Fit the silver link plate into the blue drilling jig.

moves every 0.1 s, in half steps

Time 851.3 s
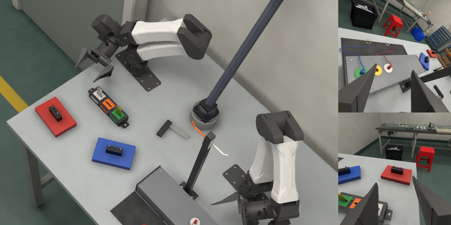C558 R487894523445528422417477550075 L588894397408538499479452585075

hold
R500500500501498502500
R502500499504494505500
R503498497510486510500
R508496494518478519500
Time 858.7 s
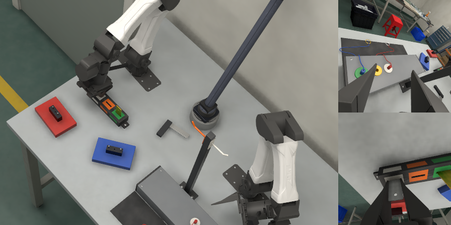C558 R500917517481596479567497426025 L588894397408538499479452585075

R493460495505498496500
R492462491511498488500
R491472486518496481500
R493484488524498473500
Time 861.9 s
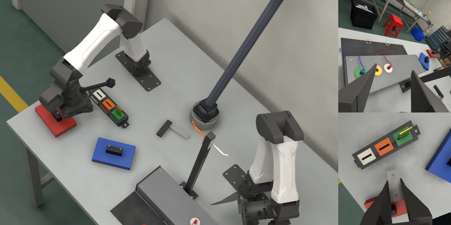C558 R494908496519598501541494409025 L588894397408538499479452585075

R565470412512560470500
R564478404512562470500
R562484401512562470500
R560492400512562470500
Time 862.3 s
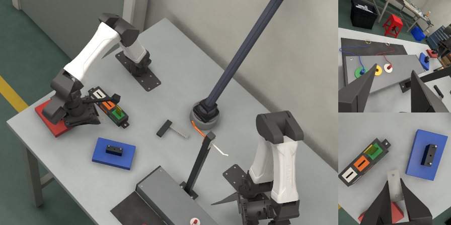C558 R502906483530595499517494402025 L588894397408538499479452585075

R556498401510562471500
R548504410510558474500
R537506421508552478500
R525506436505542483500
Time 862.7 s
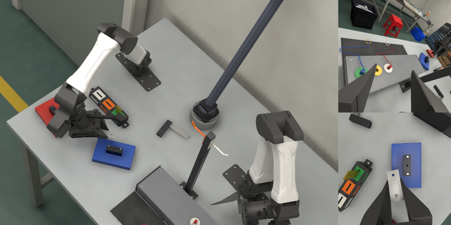C558 R509906471540591495492498400025 L588894397408538499479452585075

R515504452503532487500
R508502465
R504500476
hold
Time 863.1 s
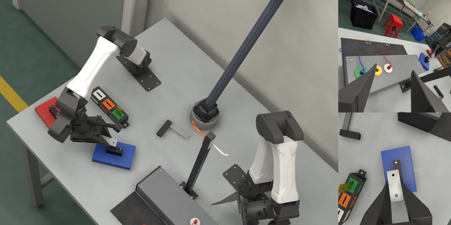C558 R511907466543590492480500402025 L588894397408538499479452585075

hold
hold
hold
R503500495497504493500
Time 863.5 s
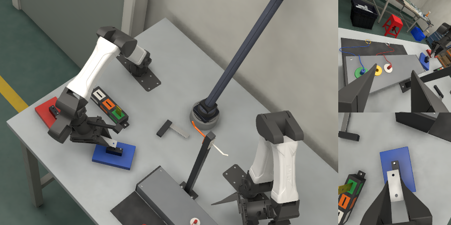C558 R511907465543590491479501402025 L588894397408538499479452585075

R503500495494504487500
R505502496491504476500
R506502498489502468500
R507500499487500464500
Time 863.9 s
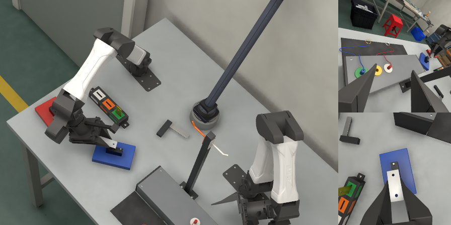C558 R510908465551585488477501403025 L588894397408538499479452585075

R511496501485500463500
R511492501486498467500
hold
R510490500491498482500
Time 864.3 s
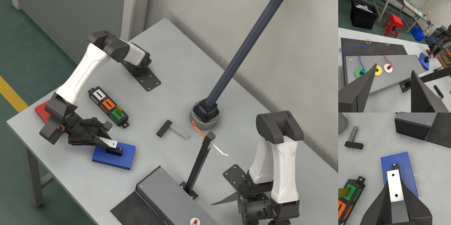C558 R511909466561577485477499403025 L588894397408538499479452585075

R508488501
hold
R506494501498500494500
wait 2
R509498495499500496506
R515500490499500498500
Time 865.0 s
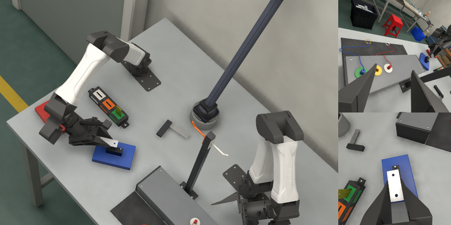C558 R511908465563576483477498403025 L588894397408538499479452585075

R524506486
R529510479497502500500
R525510477496504501500
R518506478494504502500
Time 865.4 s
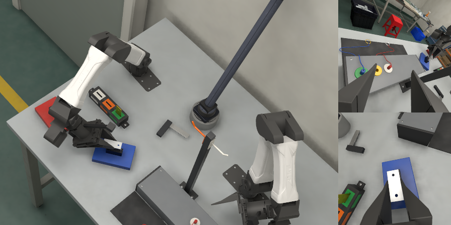C558 R515909464564575485478499402025 L588894397408538499479452585075

R511502481
hold
hold
hold
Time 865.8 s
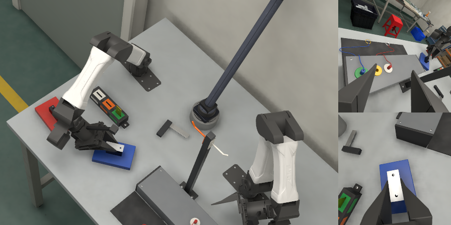C558 R517910463563576483478497403025 L588894397408538499479452585075

hold
hold
R503498497496500498500
R504502499496498498500
R504504499
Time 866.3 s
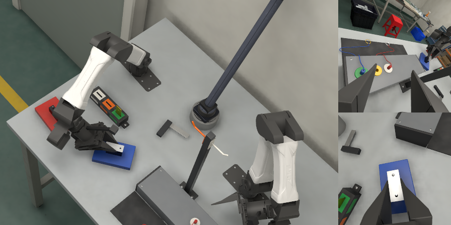C558 R517911463563576483478497403025 L588894397408538499479452585075

R503502497497498497500
R503504497
R505504496
R503506495502502496500
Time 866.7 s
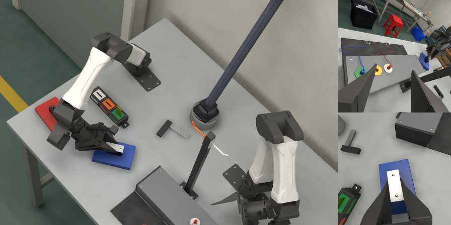C558 R517911463563576484478497402025 L588894397408538499479452585075

R502508493506506495500
hold
R501504494
hold
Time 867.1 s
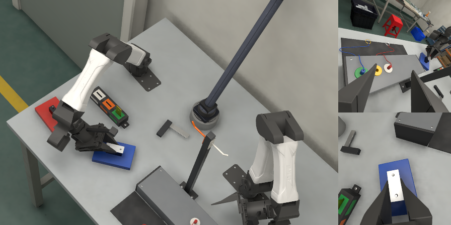C558 R517912463564575485477499403025 L588894397408538499479452585075

hold
R501504494
R501506494499504498500
R501510494497504500500
R502512493496502501500
R502510493494502502500
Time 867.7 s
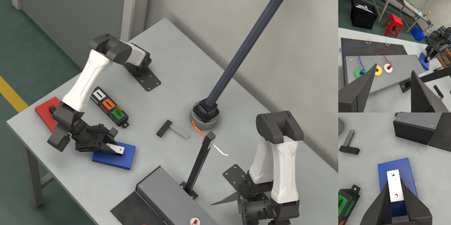C558 R517914463564576484476499403025 L588894397408538499479452585075

hold
hold
R501502494497502500520
R499500493497502500535
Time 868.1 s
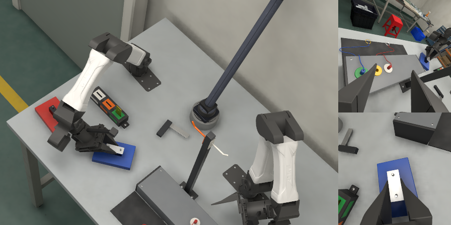C558 R517914463563576483476498403033 L588894397408538499479452585075

R499498493
R501494494499502498520
R502482496497502500500
R502468499
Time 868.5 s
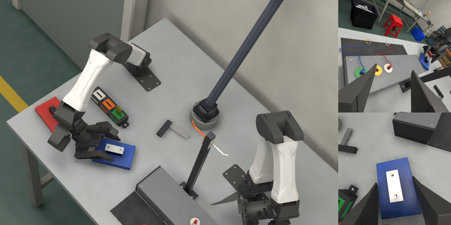C558 R517914462563576482476497403075 L588894397408538499479452585075

R503440507493502501500
R507418518492500499500
R510410528492500499500
R515414534492500496500
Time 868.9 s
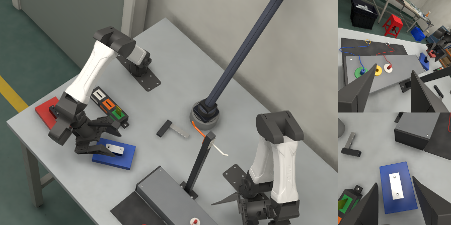C558 R517905463561577478476492403075 L588894397408538499479452585075

R514432533493500498500
R513450526495498497500
R510468515495498497500
hold
